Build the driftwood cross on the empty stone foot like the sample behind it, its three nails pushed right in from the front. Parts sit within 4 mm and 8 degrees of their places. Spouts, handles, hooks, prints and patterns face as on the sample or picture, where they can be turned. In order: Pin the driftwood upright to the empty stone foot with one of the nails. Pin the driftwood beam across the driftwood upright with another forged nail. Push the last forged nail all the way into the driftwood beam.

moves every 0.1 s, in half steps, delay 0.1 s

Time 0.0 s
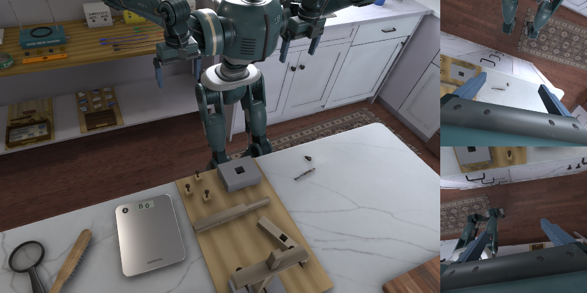C548 R479638439500600500412500452110e427596491 L574627463500600500588500548110e630588511

hold
B501499496
B503495486
B505489473
B507484460
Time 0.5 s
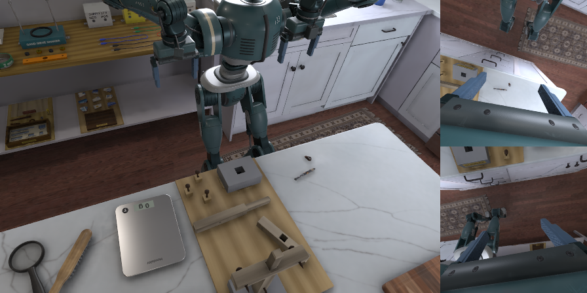C548 R476638439499600500411500455110e426596492 L571626461500600500589500546110e629588508

B509479449
B510476440
B511473433
B512471428
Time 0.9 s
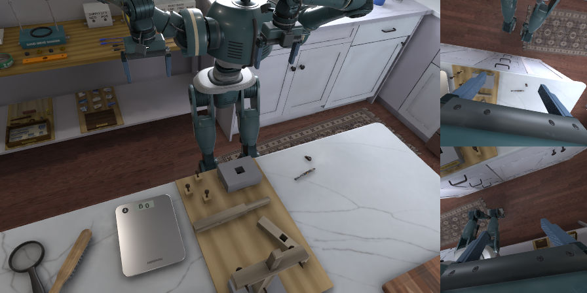C548 R452638443500600500405500470110e413596502 L550627448500600500595500530110e616588488

B512471426
B511472429
B511473431
B510476438
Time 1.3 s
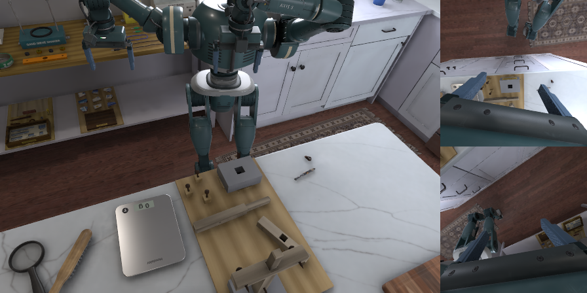C548 R422638454500600500400500492110e397596520 L519627437500600500600500508110e592588461

B509478445
B508483457
B506488468
B503493482
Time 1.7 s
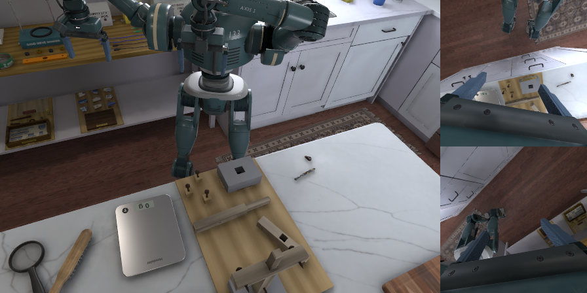C548 R403638465500600500400500508110e389596536 L496627434501600500600499492110e570588445

hold
hold
hold
hold
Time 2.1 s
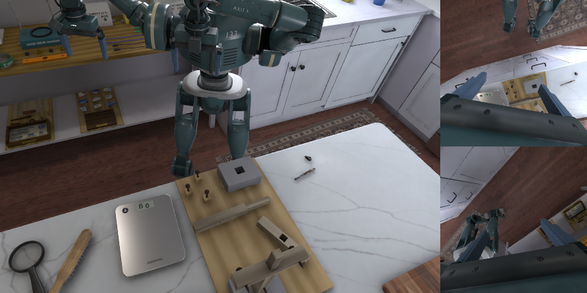C548 R401638467500600500401500510110e387596539 L494627434500600500600500491110e566588442

hold
hold
hold
R511502492493500495460 L509504489498504500460
R524508483484502488460 L517508473496510503460
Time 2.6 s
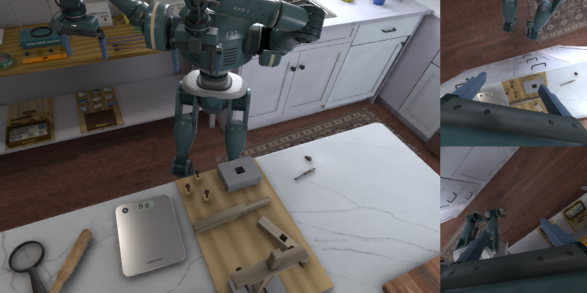C548 R401638467500600500401500510110e387596539 L493627434500600500600500491110e566588442

R542514468475504477460 L532514453497518505460
R560516453465506468460 L546520435493526505460
R575518445458506459460 L554524422491530505460
R583518442455504454460 L557526417491534507463e557536490
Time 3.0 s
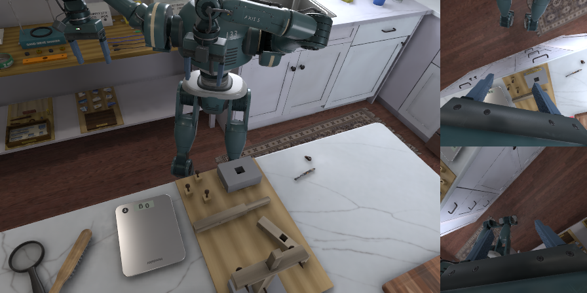C548 R410641460516597481402518511082e384604541 L500630424497600497597502477077e574593439

R585516444457502449460 L559528415489534508500
R589516443460500445462 L558534411489534508500
R589516445468496444500 L552540412489534506500
R592516447476490441500 L547544413489534506500
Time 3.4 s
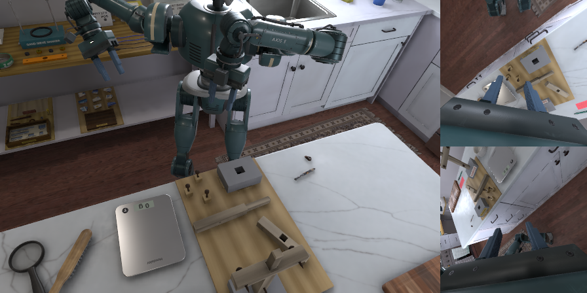C548 R429645448548574453417555501046e380616544 L513636405490599491588505453041e586602437

R594518451486482441500 L539552414489532506500e527542494
R594522453499476446500 L531560419491532507500e519540493
R594528453512470454500 L525568420491532505500
R590532453522466469500 L516574423491528505500
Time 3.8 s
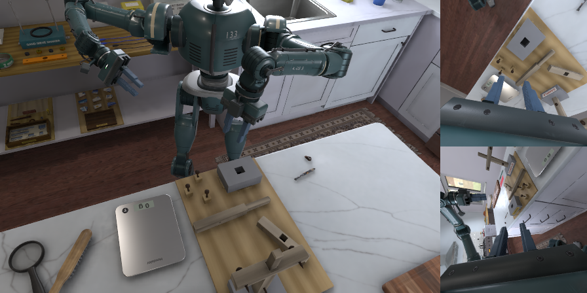C548 R450649436580540455450585485026e374629528 L522648386482598488573505432040e592612435

R588536454531466490500 L506578428491526505500
R584542450536468511500e534562336 L499582432491526505500
R577548445535476532500e553530339 L491586437491524505500
R571554442529482547500e570502345 L488588441493520505500
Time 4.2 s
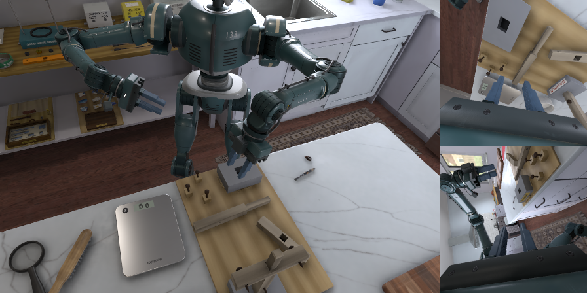C548 R469657425591538486461592495026e376646494 L525666370475596486557503418040e590624432

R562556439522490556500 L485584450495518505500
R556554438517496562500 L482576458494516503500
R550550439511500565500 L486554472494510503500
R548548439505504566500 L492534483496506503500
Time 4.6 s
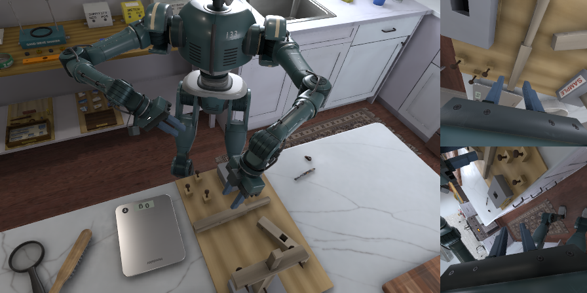C548 R483669411569572504428569506026e393643462 L522685359470595487544501410040e581634428

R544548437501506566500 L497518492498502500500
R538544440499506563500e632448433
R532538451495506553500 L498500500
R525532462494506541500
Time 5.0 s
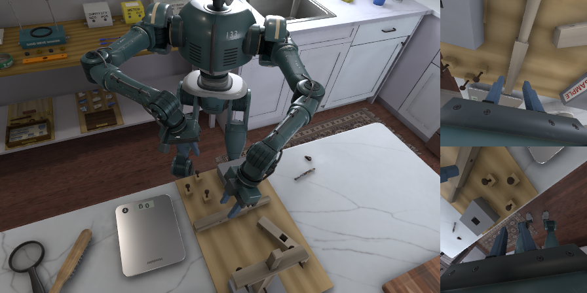C548 R492679397526596505404525511026e421632443 L521690357469594486542500409040e579637428

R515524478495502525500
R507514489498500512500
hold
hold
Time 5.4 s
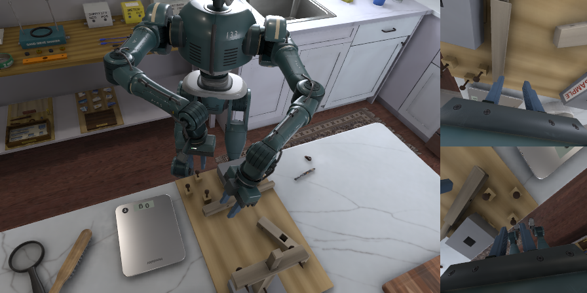C548 R496684392504600501401503513026e436629438 L521690357469594486542500409040e579637428

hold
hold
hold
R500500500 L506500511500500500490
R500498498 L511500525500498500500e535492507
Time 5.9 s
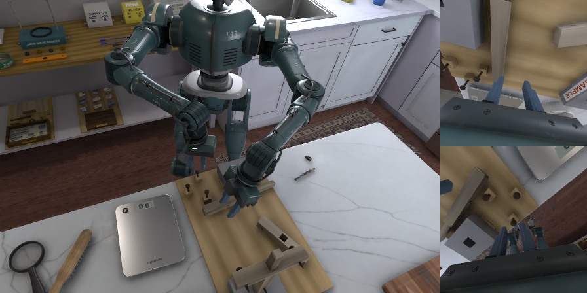C548 R496684392504600501401503513026e436629438 L521690357469594486542500409040e579637428

R499498496502500500500 L522500541502496500500e557490516
L528500555502496500500e565492519
L528504555
L522506545502498500500
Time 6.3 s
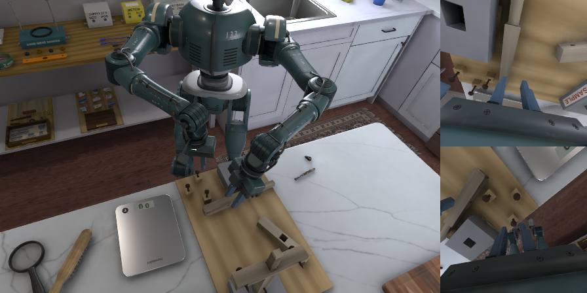C548 R496684391504600502401504513026e437629438 L525690365470594485544500410030e590636431

R498500498 L514508528502498500500
R498502498 L506508513
hold
hold
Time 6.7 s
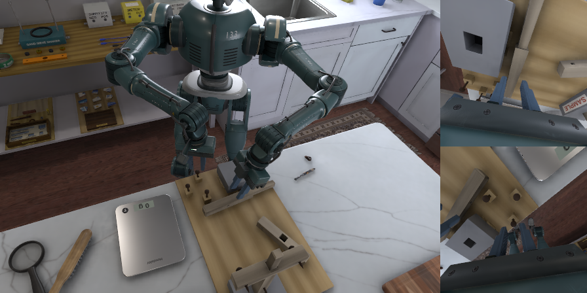C548 R496684391504600502401504513026e437629438 L528691372470594485546500411030e597636434

L500500500
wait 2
R500506500 L500506500
R500512500 L500514498
R502522502 L500522498
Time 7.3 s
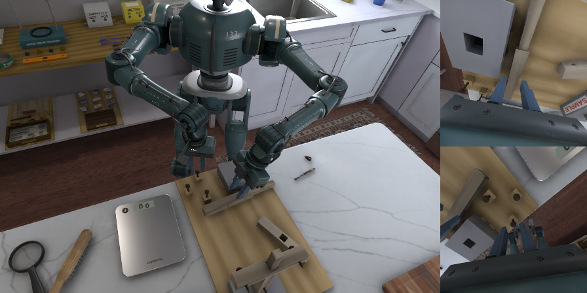C548 R496685391504600502401504513026e437630438 L528692372470594485545500411030e598637434

R502526502 L500530498
R502522502 L500534500
R500512500 L500530500
R500506500 L500522500
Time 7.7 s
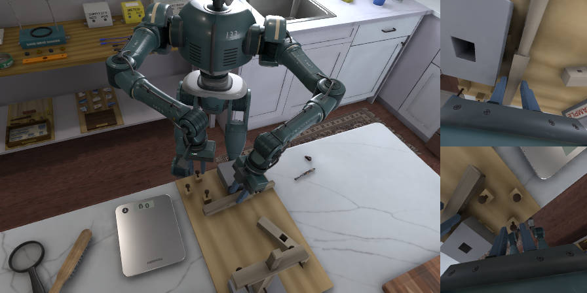C548 R496690391504600502401503513026e437632438 L528698372470594485545500411030e597639434

R500502500500500500482 L500514500500500500488
L500508500
hold
hold
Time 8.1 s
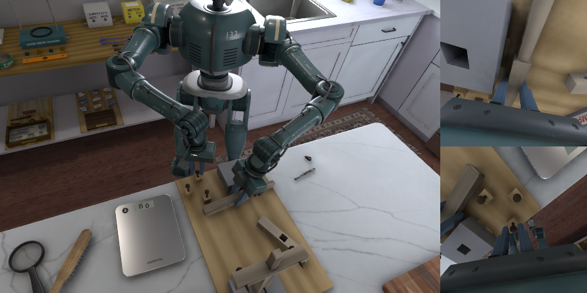C548 R496690391504600502401503513015e437633438 L528702372470594485545501411024e597641434

R500498500500500500494 L500500500500500500490
R500492500500500500494 L500492500500500498490
R500484498500502500494 L502482500498500498490
R500470500496500499500 L504466497491504495500
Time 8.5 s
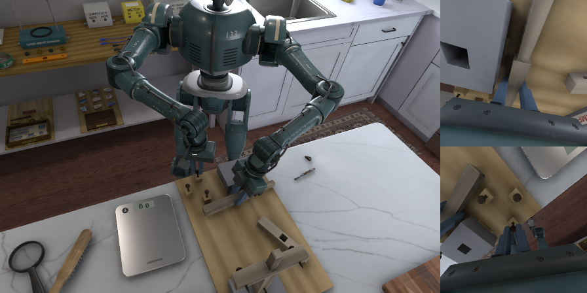C548 R496690391504600502401503513012e437632438 L528701372471595485545500411024e597641434

R502460502492498497500 L509452495482512488500e510464503
R507460507481498495500e471472508 L517446492471520480500
R516466512469498492500e461470511 L523446489460528473500
R525478521456496490500 L524448487453536468500
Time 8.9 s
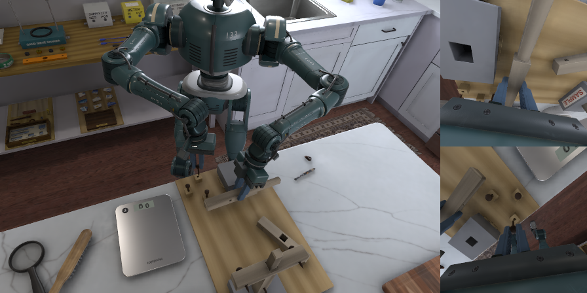C548 R497682392506600494401507512012e433628439 L531692371478594475536484408024e599634435

R530488528445492485500 L526450486449540465500
R535492536439492484500 L522448487446544463500
R538494541439492484500 L518448487446546463500
R540500543439492484500 L515450490449546465500
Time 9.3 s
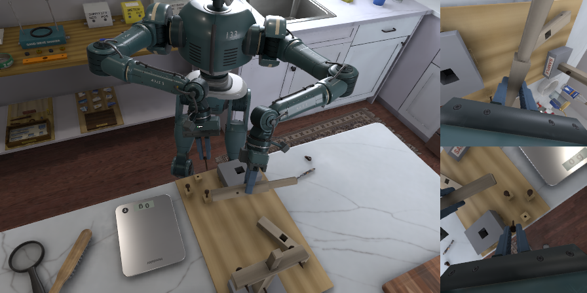C548 R503679397516588455402519503012e423624443 L536680367489582445499444417024e605628439

R540502543439492484500 L511452492449546467500
R542502541437492484500e528544486 L505454495449548467500
R544500538437492482500e540556482 L502456500449550467500
R547500534437492482500 L499460506449552467500
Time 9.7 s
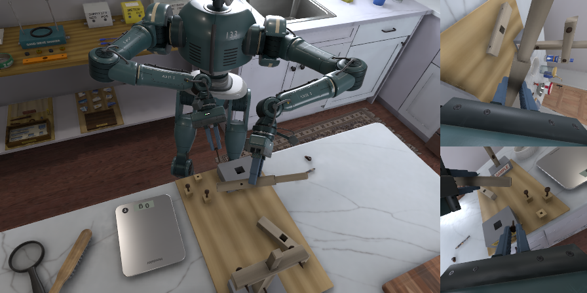C548 R512679406527556422405527486012e424631441 L538669366483559421456424453024e613626445

R546500526439492484500e561564488 L496466513449552467500
R539498517447494485500e557548492 L493470521451552466500
R531498508460496489500e546536496 L492476527453554466500
R520500501475496493500e528520498 L489480534455556464500
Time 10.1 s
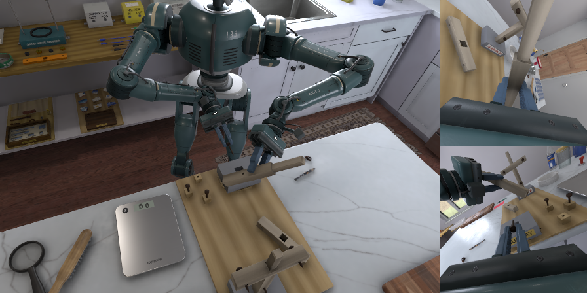C548 R521679412536513408409528468012e436644439 L537661368461534414427432506024e622628453

R510500499488498498500 L486488542459556463500
R504498497 L483494553461558465500
R502498498498500500500 L486502560465560464500
L487508564469560464500
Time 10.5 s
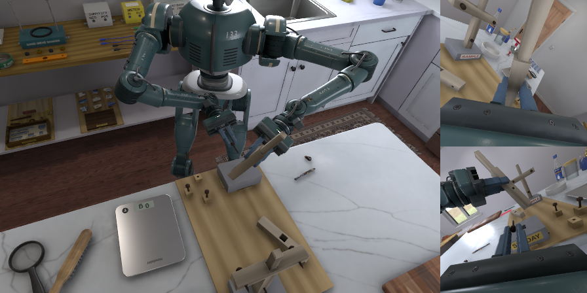C548 R524679412538501407411526464012e441647438 L534658378434523428426464557024e629629462

L487514564475556467500
L490518558484548472500
L494520545489536477500
L497516525494520487500
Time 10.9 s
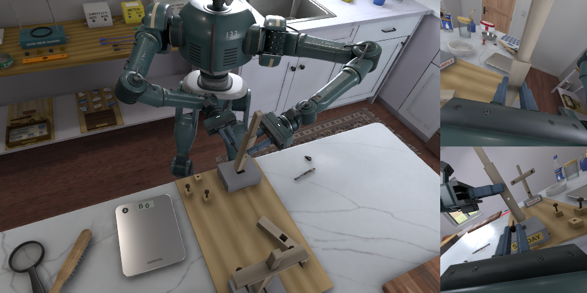C548 R524679412538500408411526463012e441647438 L532661391416531456452494588024e630622466

L497510510497510494500
L499504504
hold
hold
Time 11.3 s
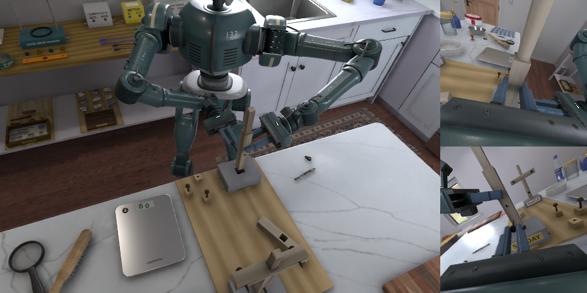C548 R524679412538500408411526463012e441647438 L531664395414536464461500592024e630621466

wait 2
L500502498498500502500
R500502498 L499506496
R499502496500502500500 L499512494498498502500
R499502494 L499518496496498503500
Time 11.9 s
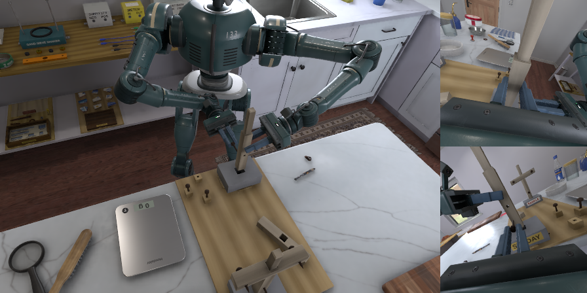C548 R524679412538500408411526463012e441647438 L531664395414535463461500592024e630623465

R501502492 L500526498
R501502492498502498500 L500534498500500502500
R499500494 L500534498
R499500496 L498528500
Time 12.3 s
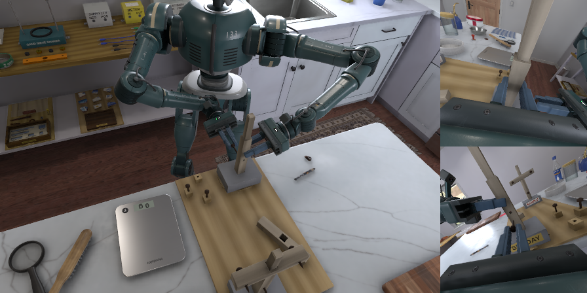C548 R524680410537499407410526464012e441647438 L531670394414533462460501592024e630628464

L498518502500500498500
L498510500
L500508500502500500500
hold
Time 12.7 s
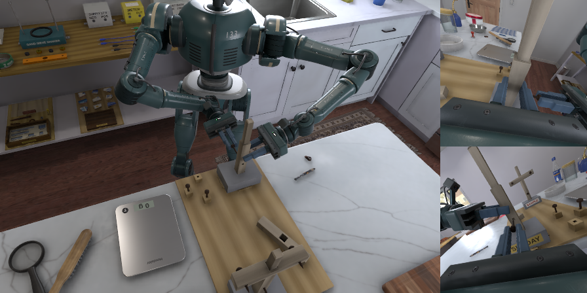C548 R524680410536499407410526465012e441648438 L531674394414534462461502592024e630630464

hold
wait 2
R501502496
R503502494500502500500
R505502489
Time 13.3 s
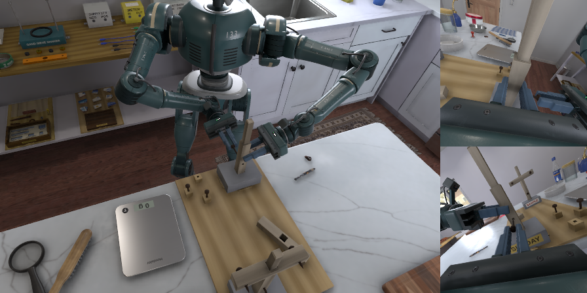C548 R524680409536499407410526465012e441648438 L531674394414533462461501592024e630630464

R506500485502502500500 L498508502
R505500481 L497508505504502501500
R505500479 L495510509506504501500
R505498481498500500500e508494499 L493510511
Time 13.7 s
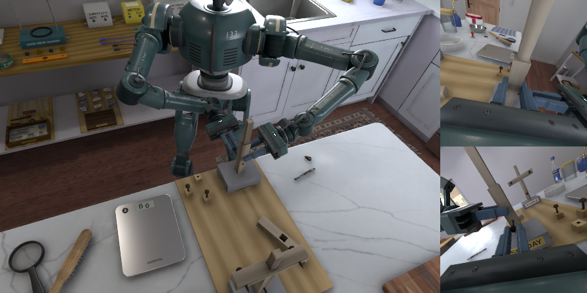C548 R526680406535500406410527466012e442648438 L531674394413533463461501592024e630630464

R504498485e508494499 L492510513508504501500
R501498490e504496499 L492510513508504503500
R499498496500502500500
hold
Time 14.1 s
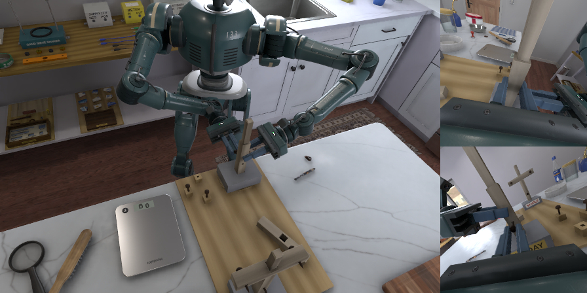C548 R526680404535499406410526466012e442647438 L531674394414534462461502592024e630630464

hold
hold
R503500490 L495510507506504501500
R507500481500500500500 L498508502504502501500
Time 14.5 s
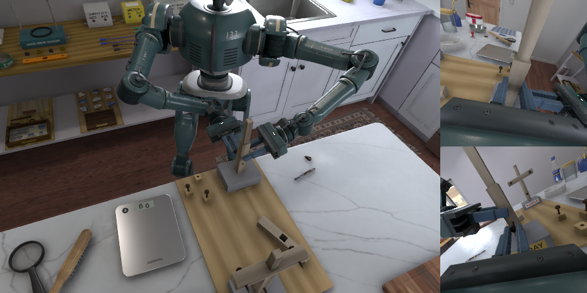C548 R526680404535500406410526466012e442647438 L531674394414534462461502592024e630630464

R511500474
R512500470 L500508502
R510500472 L498508502
R507500479 L497508505
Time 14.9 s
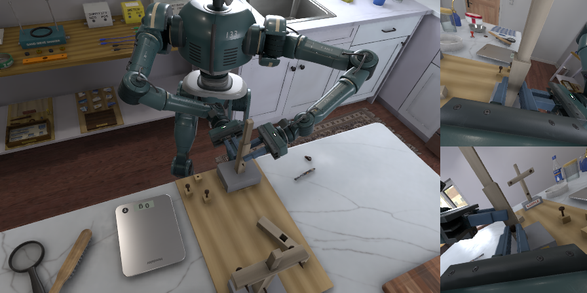C548 R528680399535500406410526466012e443647438 L531674394413533463461501592024e630630464

R504500485e508494499 L495508507
hold
R501500496 L497508506
R502500498500500500510 L499508504
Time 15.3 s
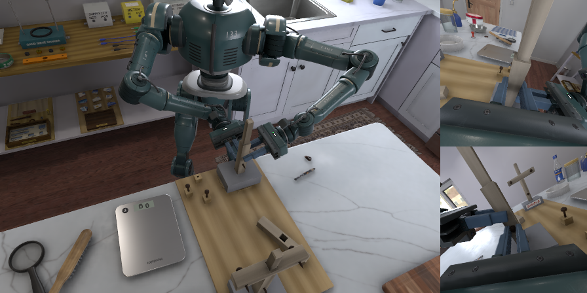C548 R529680397535500406410526466012e444646438 L531674394414533462460501592024e630630464

L498508502
L498508502502500500500
R502500500
hold
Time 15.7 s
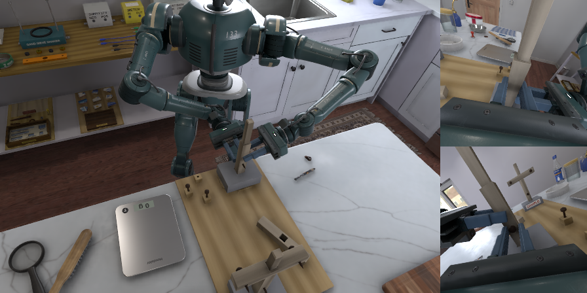C548 R529680397535500406409526466022e444646438 L531674394414533462461501592024e630630464

hold
R501500504
R497500508502500500500 L498506502502500500526
R488500514504500501500 L498504500502498498500
R478502517511500505504
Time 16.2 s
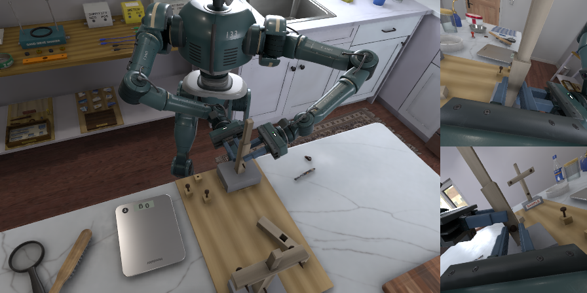C548 R529680398535500406410526467022e444647438 L531674394414534462461501592027e630630464

R463502513524500511500e460470501 L498496500
R454502504537500517500e448446503 L500498502
R448504487549500521500e439430508 L506498503e498498500
R449506469558500524500e443422514 L515496506e510498517
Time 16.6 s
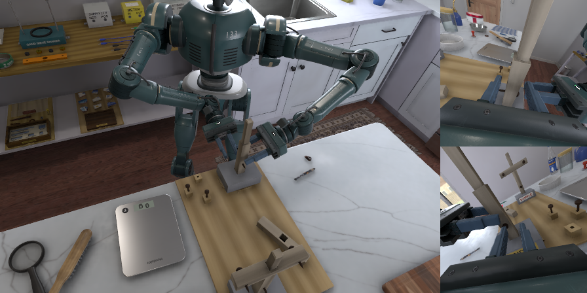C548 R521680401534520408407525471026e435640438 L531674394414534462460501592050e630629464

R457508453562500526500e464422515 L530490510500498498500
R466508440562502526500e481450511 L544488512502496498494
R475506433562502524500e506488499 L551492505505492493500
R476508431560502524500e531498490 L553502493506488487500e513484533
